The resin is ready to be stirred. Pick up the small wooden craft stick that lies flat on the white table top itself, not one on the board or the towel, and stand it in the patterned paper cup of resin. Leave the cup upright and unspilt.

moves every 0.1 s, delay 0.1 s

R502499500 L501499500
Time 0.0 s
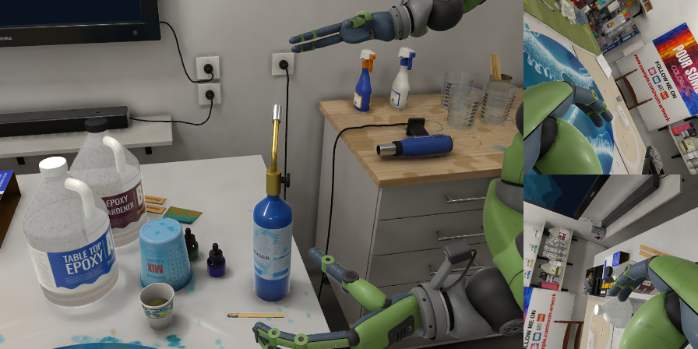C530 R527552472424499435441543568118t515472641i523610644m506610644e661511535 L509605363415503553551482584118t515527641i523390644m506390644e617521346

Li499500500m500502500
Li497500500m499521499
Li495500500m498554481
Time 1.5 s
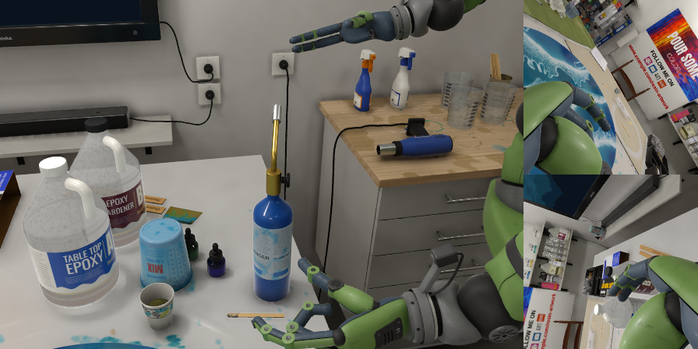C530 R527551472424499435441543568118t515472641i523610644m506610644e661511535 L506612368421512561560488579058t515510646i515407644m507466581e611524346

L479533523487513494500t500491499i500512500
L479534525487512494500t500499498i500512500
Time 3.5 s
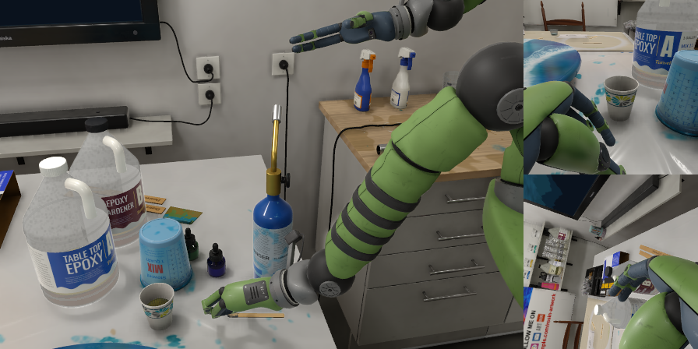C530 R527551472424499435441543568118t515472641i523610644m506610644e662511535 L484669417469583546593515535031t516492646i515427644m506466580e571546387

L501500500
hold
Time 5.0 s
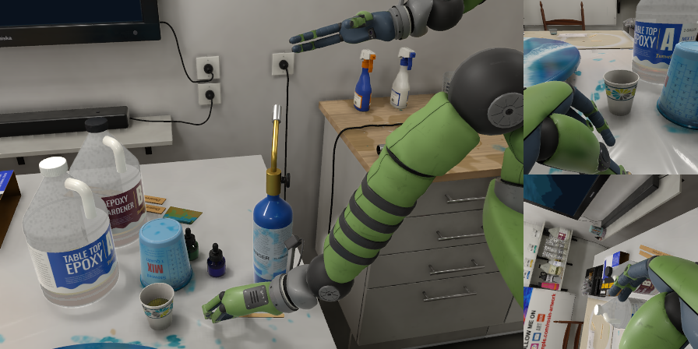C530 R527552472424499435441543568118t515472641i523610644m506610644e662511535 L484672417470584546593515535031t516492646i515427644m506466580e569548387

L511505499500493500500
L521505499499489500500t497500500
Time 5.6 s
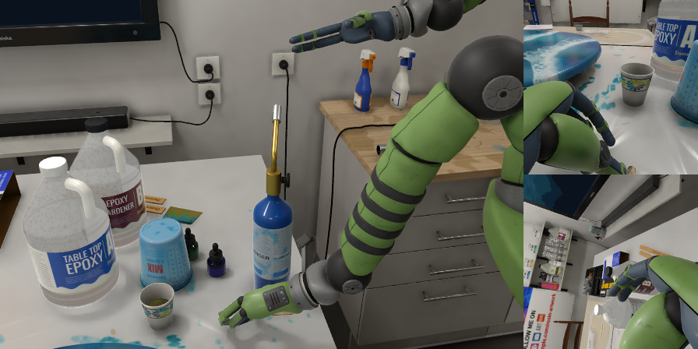C530 R527552472424499435441543568118t515472641i523610644m506610644e662511535 L494673416461583540583514553027t518489646i515427644m506466581e573544398

L545504499499482500500t493504499
L543504499498482500500t492504499
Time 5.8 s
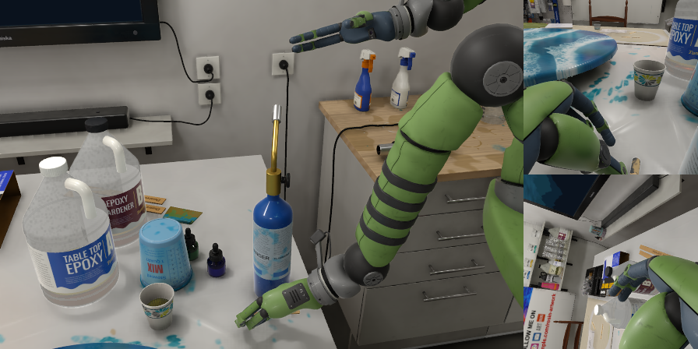C530 R527552472424499435441543568118t515472641i523610644m506610644e662511535 L502673416457583535577514563028t518489646i515427644m506466581e576542404

L538504499498482500500t492504499
L530503499498484500500t492504499
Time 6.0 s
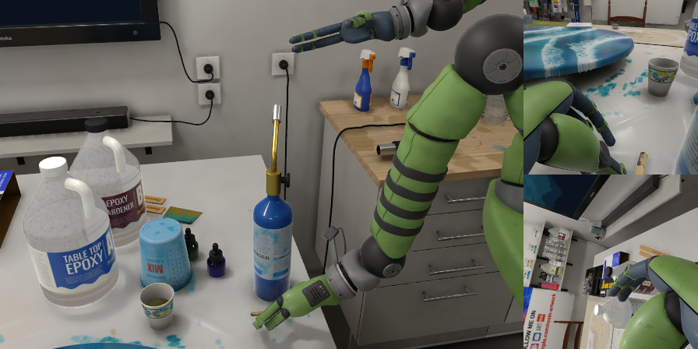C530 R527551472424499435441543568118t515472641i523610644m506610644e662512535 L509673415453583530569514571029t517491646i515427644m506466581e579541410

L522503499498487500500t492503499
L513503499498492499500t492502499
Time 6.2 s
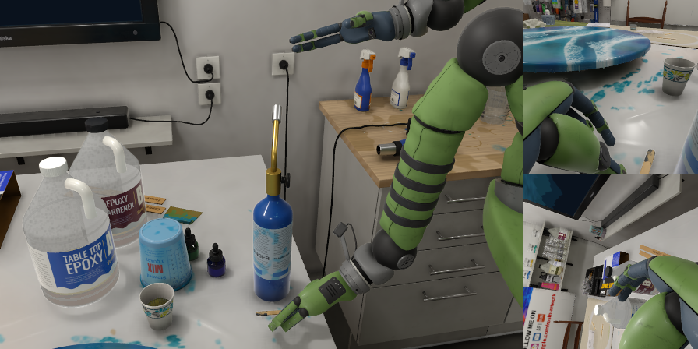C530 R527551472424499435441543568118t515472641i523610644m506610644e662512535 L513673415450583525562514577031t516493646i515427644m506466581e581540413

hold
hold
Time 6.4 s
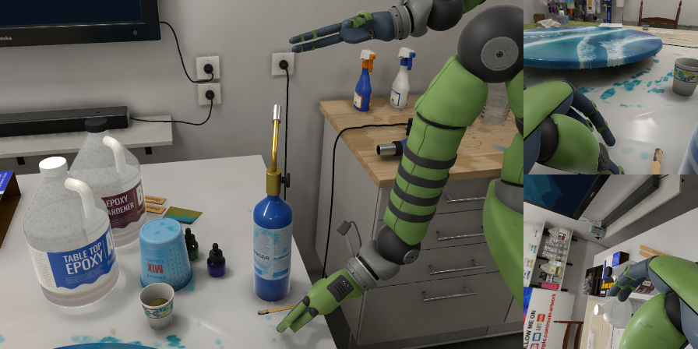C530 R527552472424499435441543568118t515472641i523610644m506610644e662512535 L515673415449583522558514580030t515492646i515427644m506466581e581540415

L503502499499500500500
hold
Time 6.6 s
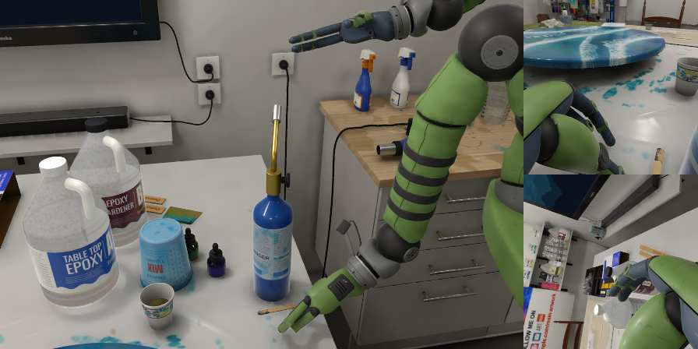C530 R527551472424499435441543568118t515472641i523610644m506610644e662512535 L515673415449583522558514580030t515492646i515427644m506466581e581540415

L503502499499501500500t494501499
L501500500498504499500
L499497500497508498500
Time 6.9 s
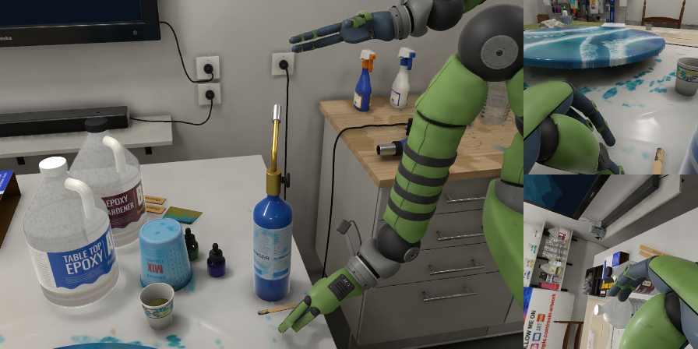C530 R527551472424499435441543568118t515472641i523610644m506610644e662512535 L515673415450584522559514580030t515492646i515427644m506466581e581540415

L496494501496513497500
L493491502496517496500t496501499
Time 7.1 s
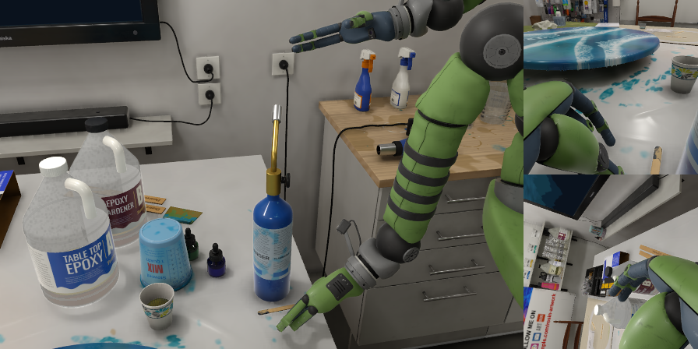C530 R527552472424499435441543568118t515472641i523610644m506610644e662512535 L515672415453585524565515575031t513492646i515427644m506466581e582539413

L489490503495519496500t498501500
L487491504495519495500t501500500
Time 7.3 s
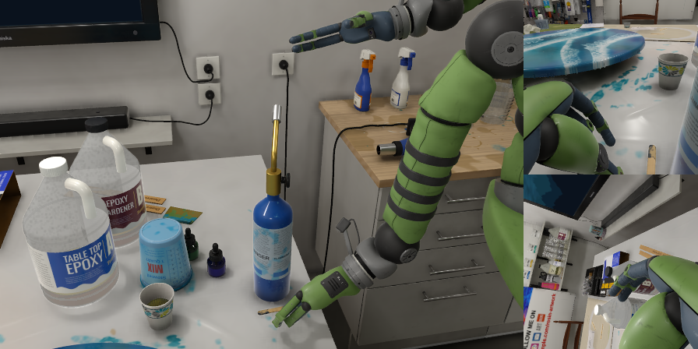C530 R527551472424499435441543568118t515472641i523610644m506610644e662512535 L513671416459587526573515566031t513493646i515427644m506466581e582537409

L485493505495519495500t502499500
L484494506495519495500
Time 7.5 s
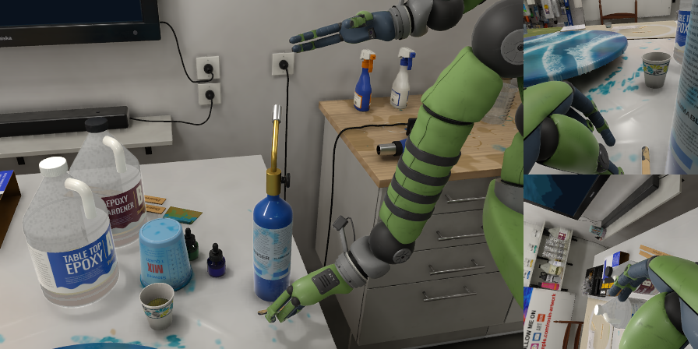C530 R527551472424499435441543568118t515472641i523610644m506610644e662512535 L510670417465589528581514556031t515493646i515427644m506466581e583536406

L483496506495520495500
L482498507496520495500
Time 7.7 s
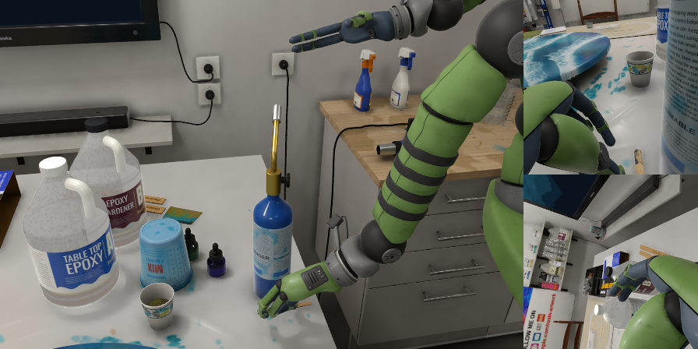C530 R527551472424499435441543568118t515472641i523610644m506610644e662512535 L508669419471591529588513545030t516492646i515427644m506466581e582535403

L482499507496519495500
L482500508496519495500
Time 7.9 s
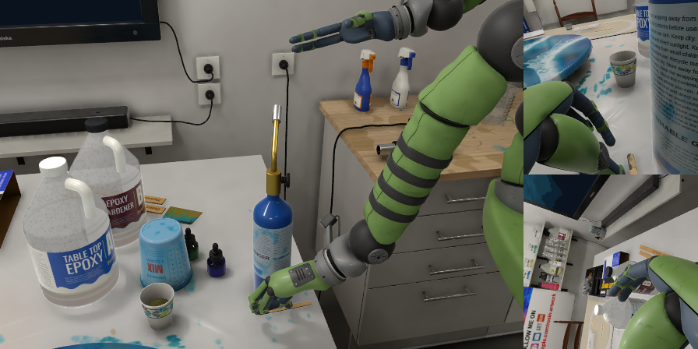C530 R527551472424499435441543568118t515472641i523610644m506610644e662512535 L505669420478593530593511534030t516491646i515427644m506466581e581536399

L483500507496518496500
L485501506496515497500
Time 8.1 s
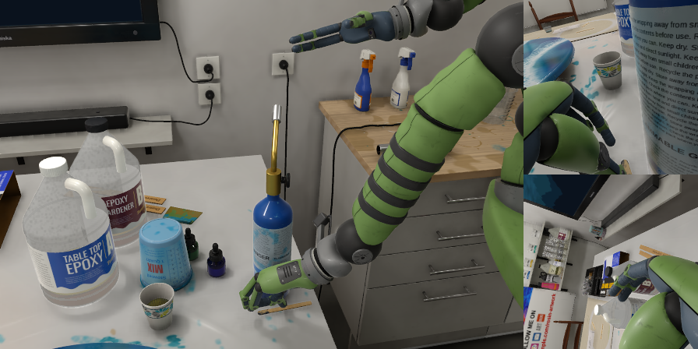C530 R527551472424499435441543568118t515472641i523610644m506610644e662512535 L502670421485594529597509522030t516491646i515427644m506466581e579537396

L489500504497511498500
L493500504498507498500
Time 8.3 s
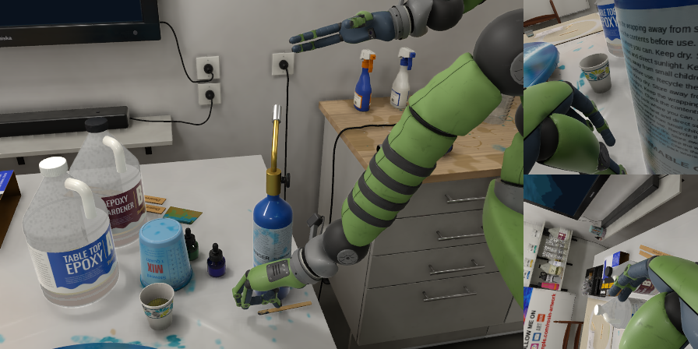C530 R527551472424499435441543568118t515472641i523610644m506610644e662512535 L499670422489595528599508514030t516491646i515427644m506466581e578538394

L497499502499504499500
hold
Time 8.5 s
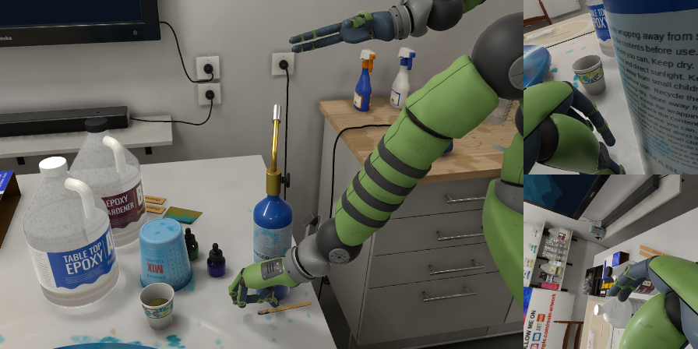C530 R527551472424499435441543568118t515472641i523610644m506610644e662512535 L498670423491596527599507511030t516491646i515427644m506466581e577539393

hold
hold
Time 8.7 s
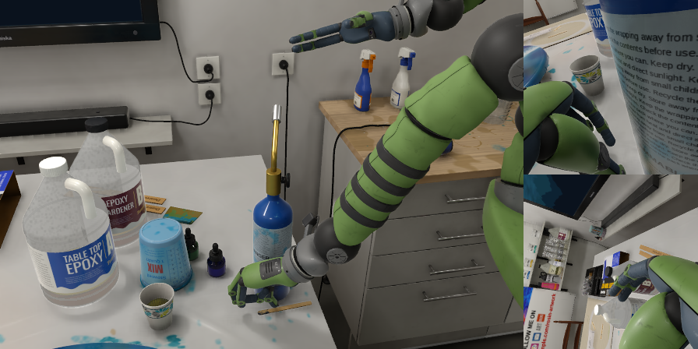C530 R527551472424499435441543568118t515472641i523610644m506610644e662512535 L498670423491596527599507510030t516491646i515427644m506466581e577539393

hold
L501502499501500500500
L500505499
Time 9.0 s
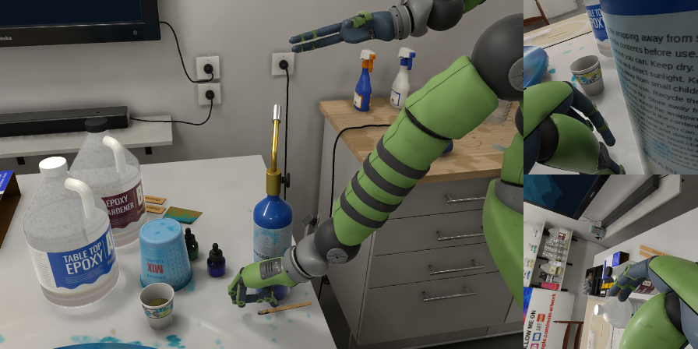C530 R527551472424499435441543568118t515472641i523610644m506610644e662512535 L498670423491596527599507511030t516491646i515427644m506466581e577539393

L500508499
L501509500
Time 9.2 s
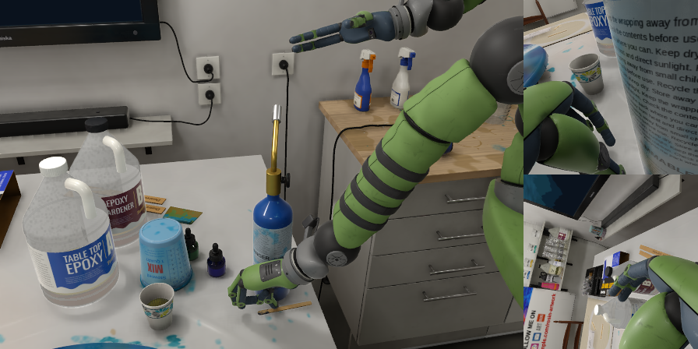C530 R527551472424499435441543568118t515472641i523610644m506610644e662512535 L498672423491596528599507511030t516491646i515427644m506466581e576540392

L505507500500498500500
L509504501500496500500
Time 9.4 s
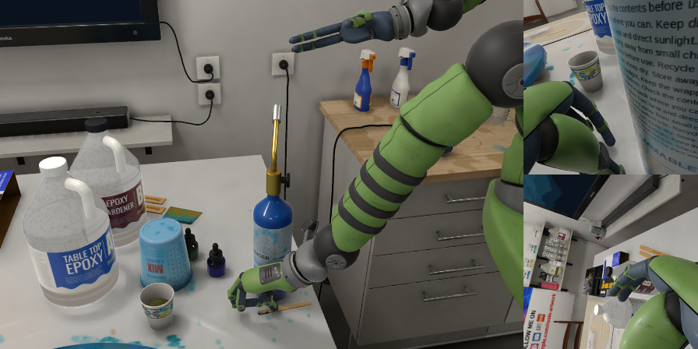C530 R527551472424499435441543568118t515472641i523610644m506610644e662512535 L498673423490596528599507511029t516491646i515427644m506466581e576541393

L516503501500494500500
L522503501500492500500t498501500
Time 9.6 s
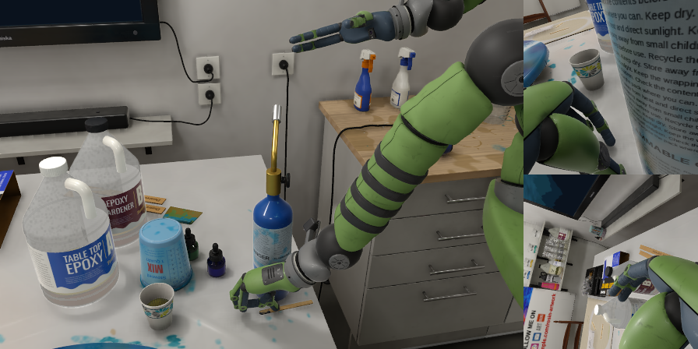C530 R527551472424499435441543568118t515472641i523610644m506610644e662511535 L500673423489595528599507514029t516491646i515427644m506466581e576540395

L526502501500491500500
L527502500500491500500
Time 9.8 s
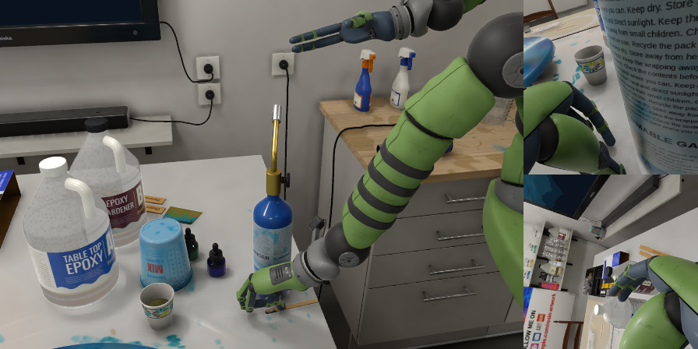C530 R527552472424499435441543568118t515472641i523610644m506610644e662512535 L504673423488595528598506520029t516491646i515427644m506466581e578538398

L523501500499492500500
L517501500499494501500t497501499
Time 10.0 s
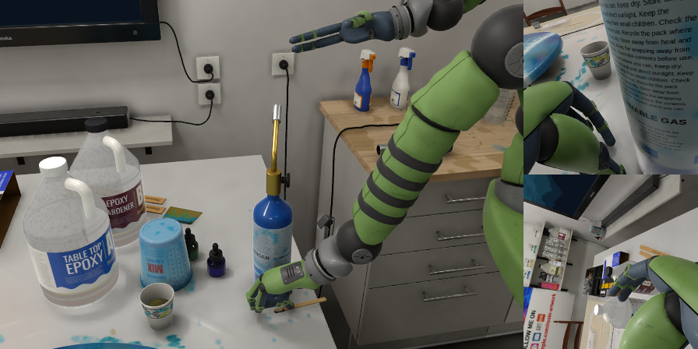C530 R527551472424499435441543568118t515472641i523610644m506610644e662512535 L509673423487595527597506525030t516492646i515427644m506466581e580537401

L510501500499496501500
hold
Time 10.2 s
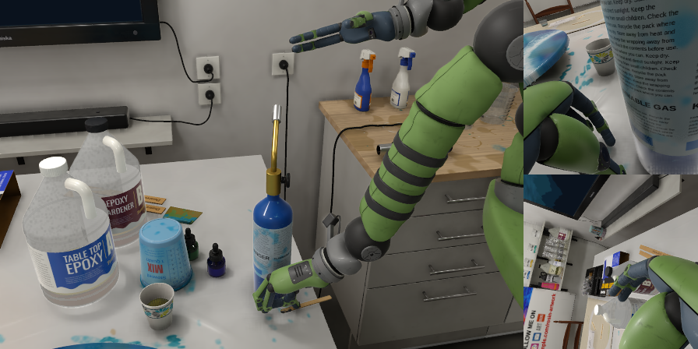C530 R527551472424499435441543568118t515472641i523610644m506610644e662512535 L510673423485595526596507528029t516491646i515427644m506466581e582536403

Lt497501499
hold
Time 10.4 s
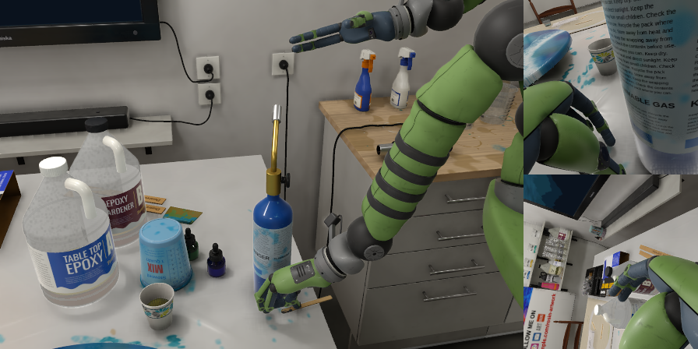C530 R527551472424499435441543568118t515472641i523610644m506610644e662512535 L510673423485595526596507528029t516491646i515427644m506466581e582536404

Lt496502499
L502500499
L502496500
L503492500t498498500i500502500
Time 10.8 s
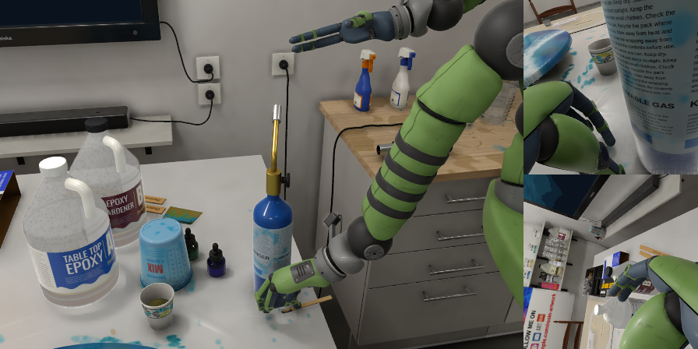C530 R527552472424499435441543568118t515472641i523610644m506610644e662512535 L511673423485595526596507528029t515491646i515427644m506466581e582536404

L505490500499498503500t500491500i500508500
L508491500498496506500t500488500i499511500
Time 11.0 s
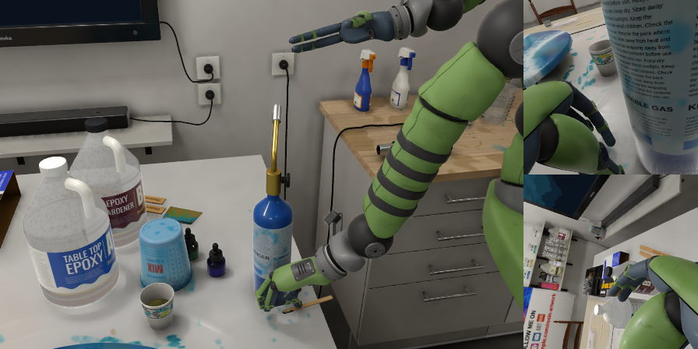C530 R527551472424499435441543568118t515472641i523610644m506610644e662512535 L511671423484595525595508529026t515489646i515429644m506466581e583535404

L513492501496493511500t500497500i500504500e513498535
L517492502494490514500t499496500i500503499m500501498e516502548
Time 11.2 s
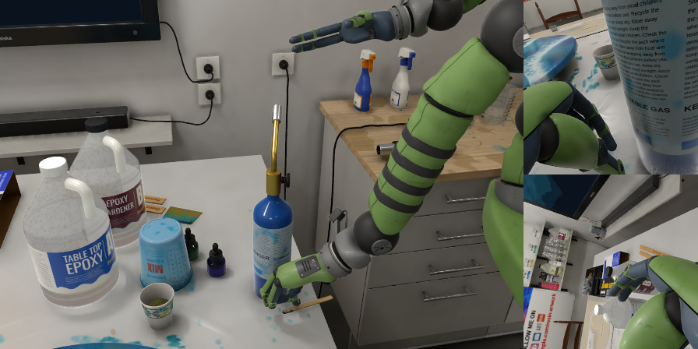C530 R527551472424499435441543568118t515472641i523610644m506610644e662512535 L513670423478595523594514532016t516482647i515436644m506465581e585534409

L520492503492489517500t499498500i500502500m500501500e519506555
L521492503491489517500t499498500i500501500e519511555
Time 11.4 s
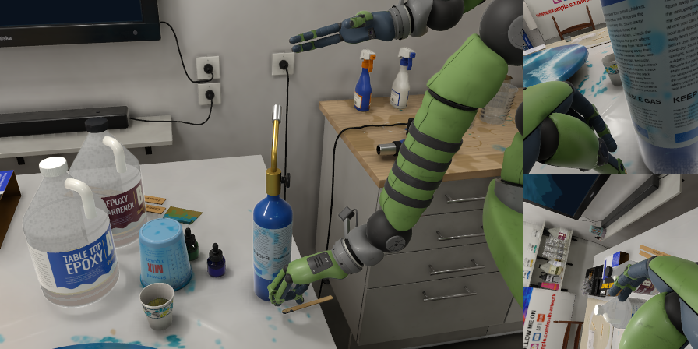C530 R527551472424499435441543568118t515472641i523610644m506610644e662511535 L515668423467593517589525538017t516483647i515436643m506465580e589535419

L521494504490489517500t499496501i500502500m501501498e519516556
L521495504490489517500t499496500i500503499m501501496e518521557
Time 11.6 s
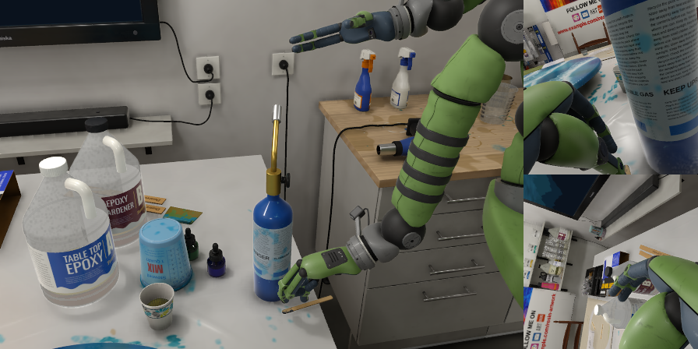C530 R527551472424499435441543568118t515472641i523610644m506610644e662511535 L518667424456590509583536542016t516482647i515437643m506465580e592537428

L521498504490490517500t499496500m501500496e518527557
L522500504489491517500m500500496e518532556
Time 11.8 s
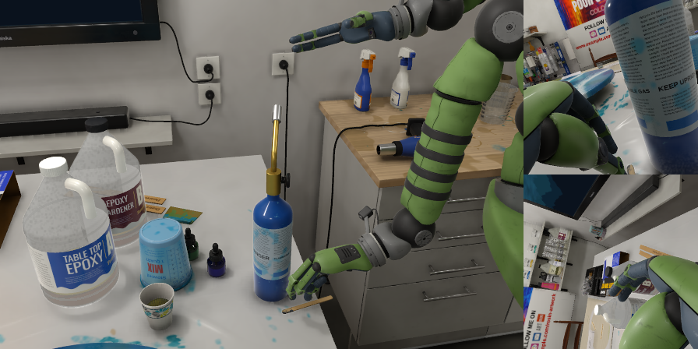C530 R527551472424499435441543568118t515472641i523610644m506610644e661511535 L522666424447585500576548544012t516480647i515439643m506465579e596541439

L522502504489491517500t499499500i500500501m500501502
L521504504488492517500m500502502
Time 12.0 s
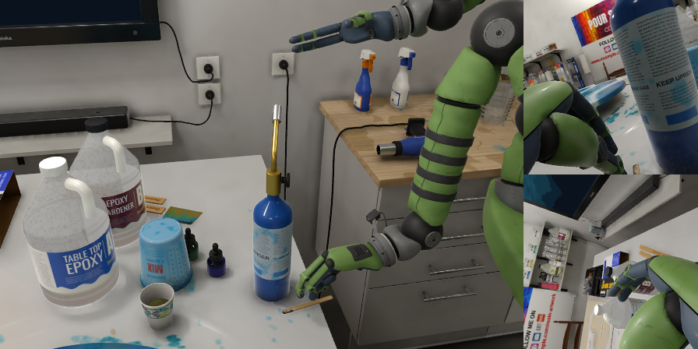C530 R527551472424499435441543568118t515472641i523610644m506610644e661511535 L525666424438578492568558545012t516479647i515439643m506465578e599547448

L520506503488492517500t499497499i500501500m500501500
L520508503488493517500t499500499i500501500m500501502
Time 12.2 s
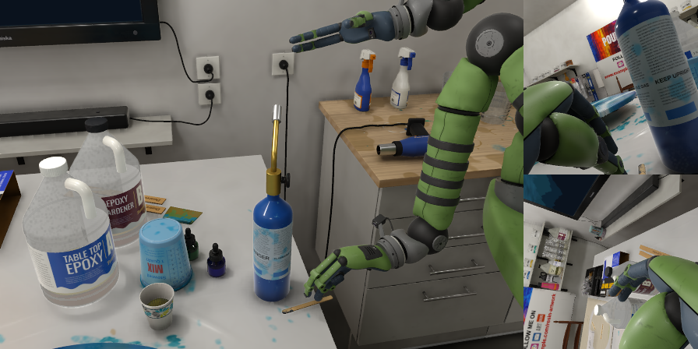C530 R527551472424499435441543568118t515472641i523610644m506610644e661511535 L528666424431570483559569543012t517479647i515439644m506465580e602555457

L519509503487494517500t499497499i500503499m500501500
L518510502487495517500t499501499i500501500m500501502
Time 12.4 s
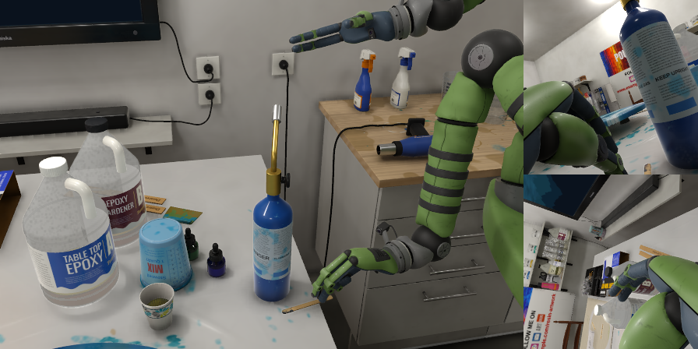C530 R527552472424499435441543568118t515472641i523610644m506610644e661511535 L531667425425561475549578539010t517477647i515440643m506465580e605564465

L516512501487495517500m500501502
L515513502487496517500
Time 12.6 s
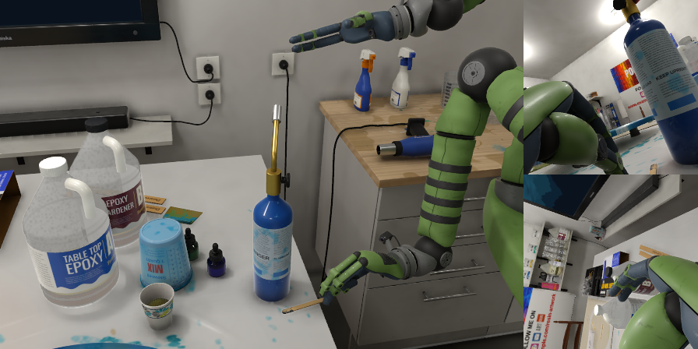C530 R527551472424499435441543568118t515472641i523610644m506610644e661511535 L534669425420550468539585534008t517476647i515440643m506465581e607575470

L514514502487497517500
L512515502486498517500
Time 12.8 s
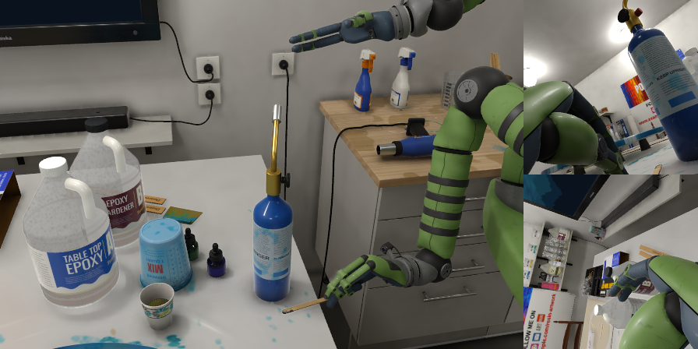C530 R527551472424499435441543568118t515472641i523610644m506610644e661511535 L536670425416538462529592527008t517476647i515440643m506466581e609585475

L510515503486499517500
L508515504487501517500
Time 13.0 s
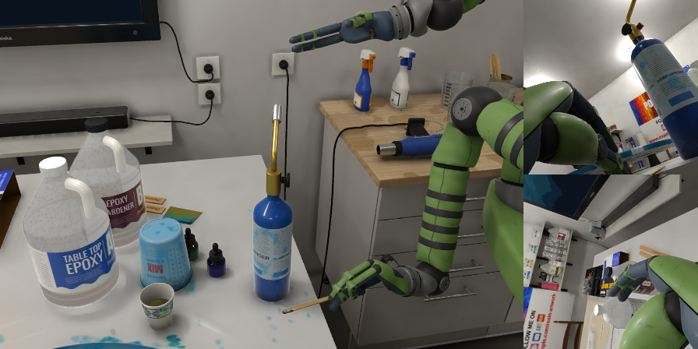C530 R527552472424499435441543568118t515472641i523610644m506610644e661511535 L538673425413525458519596519008t517476647i515440643m506466581e611597477

L505515506487502517500
L502515507487503517500
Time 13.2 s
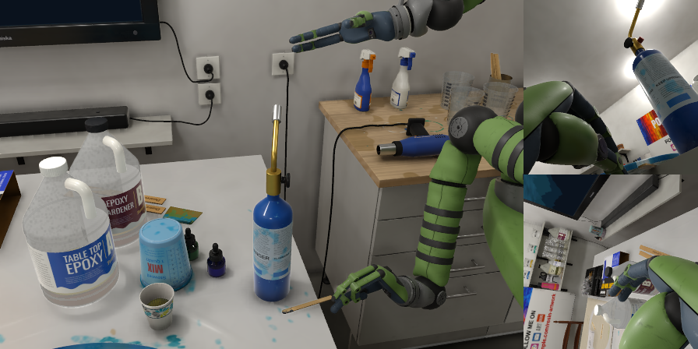C530 R527551472424499435441543568118t515472641i523610644m506610644e661511535 L539675427410512458508599510008t517476647i515440643m506466581e613608479

L499514508488503517500
L496512509489504517500
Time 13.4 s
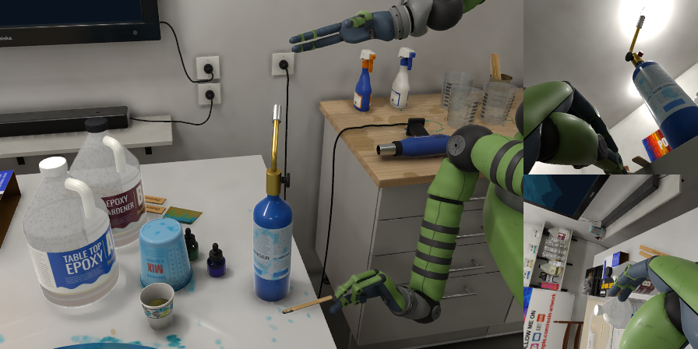C530 R527552472424499435441543568118t515472641i523610644m506610644e661511535 L539677428409499459498600502008t517476647i515440643m506466581e614619478

L493509510492504512500
L492507510t499502498m500500501
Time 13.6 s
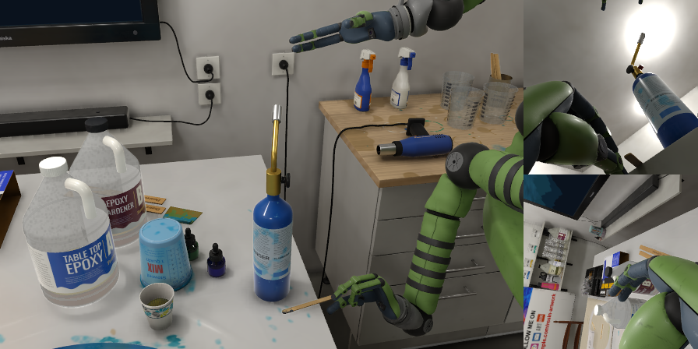C530 R527552472424499435441543568118t515472641i523610644m506610644e661511535 L537678431408487462487599496008t517476647i515440643m506466581e614627477

L493504508499501502500
L494502505
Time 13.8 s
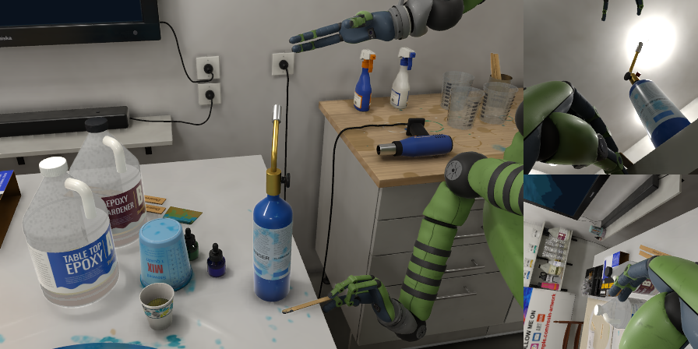C530 R527551472424499435441543568118t515472641i523610644m506610644e661511535 L536679432408486463487599495006t517474646i515440643m506465581e614629476

hold
L499499500m500501501
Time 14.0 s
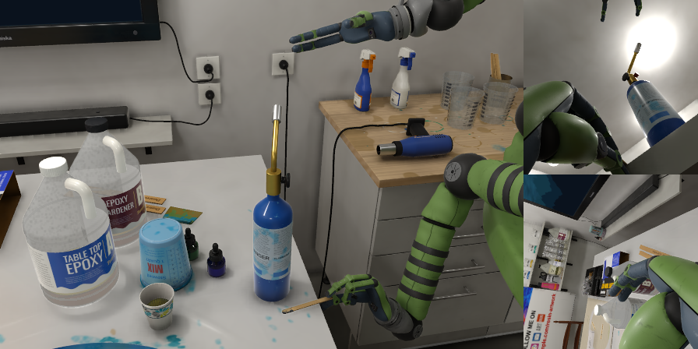C530 R527552472424499435441543568118t515472641i523610644m506610644e661511535 L535679433408486462486599495005t517473646i515440643m506465582e614629476

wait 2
Lt499503498i500502500
L501499498t499498498
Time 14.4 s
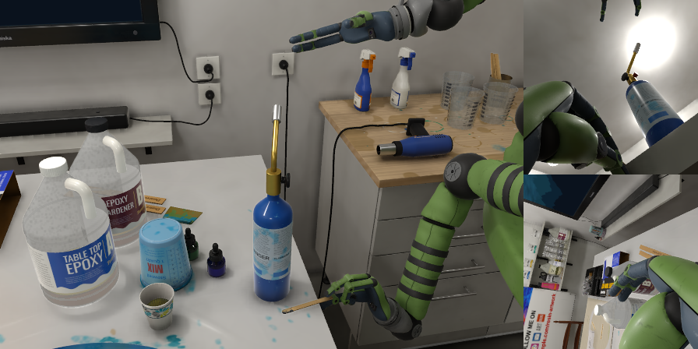C530 R527551472424499435441543568118t515472641i523610644m506610644e661511535 L535679433408486463486599495005t517473646i515440643m506466582e614629476

Lt498495498i500504501
Lt498495498
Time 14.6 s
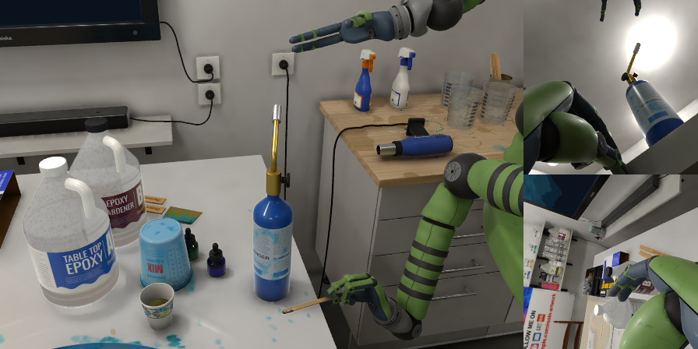C530 R527551472424499435441543568118t515472641i523610644m506610644e661511535 L535679433408486463487599495000t518468646i515441643m506466582e614629476

L501500498t498496498i500505500
Li500506499
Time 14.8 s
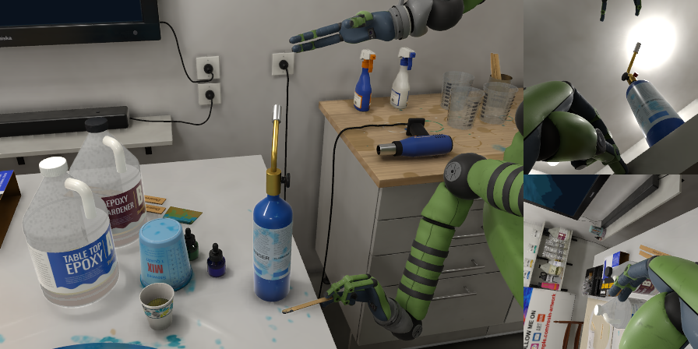C530 R527551472424499435441543568118t515472641i523610644m506610644e661511535 L535679433408486463487599495000t517463645i515443644m506466582e614629476

Lt499500499i500502499
Lt499498499i500505498m500500498
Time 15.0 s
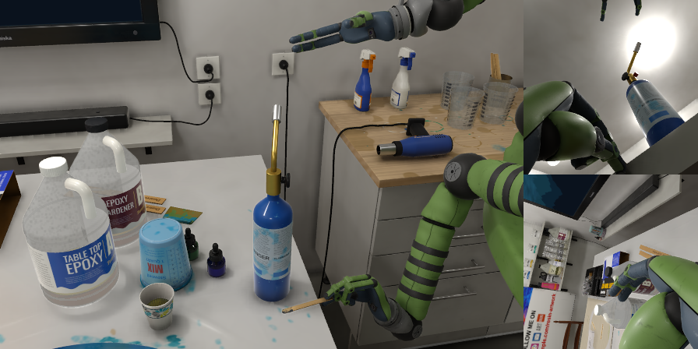C530 R527551472424499435441543568118t515472641i523610644m506610644e661511535 L535679433408486463486599495000t517460645i515445644m506466582e614629476

Lt499494499i501508497m500500496
Lt499491499i501511496
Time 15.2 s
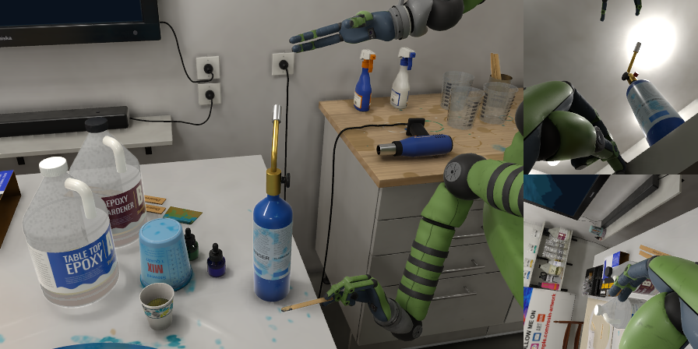C530 R527551472424499435441543568118t515472641i523610644m506610644e661511535 L535679433408486463486599495000t517460645i515445644m506466582e614629476

Lm500500496
Lt500491499i501511496m500500496
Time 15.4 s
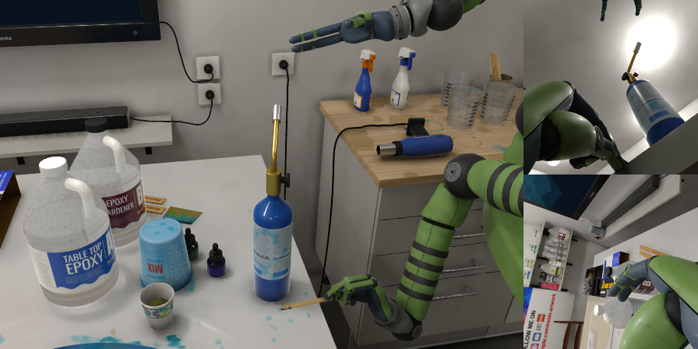C530 R527551472424499435441543568118t515472641i523610644m506610644e661511535 L535679433408486463486599495000t516459645i515445644m506466580e614629476

hold
Lm500500496
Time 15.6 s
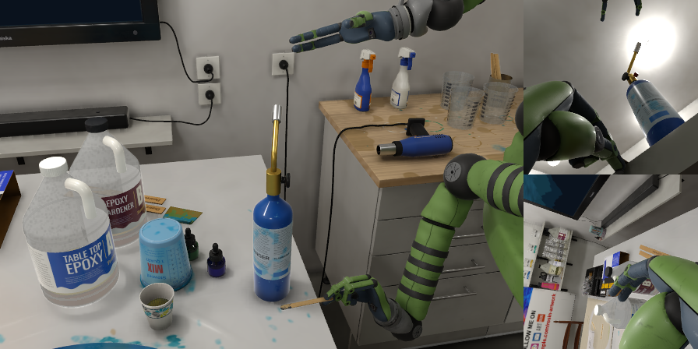C530 R527551472424499435441543568118t515472641i523610644m506610644e661511535 L535679433408486463486599495000t516458645i515445644m506466578e614629476

hold
Lm501500496
